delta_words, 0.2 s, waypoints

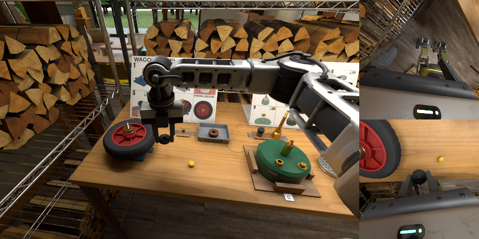R -47 338 353, 0 100 0, 100 0 6, 35. L -293 163 21, 0 100 0, 91 0 40, 110. Base. Head -24 37. Camera 473, 0 60 80, 100 0 0

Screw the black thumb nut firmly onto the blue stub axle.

R left 32 up 34 away 18 ccw 6 close 10 L right 0 B500500500
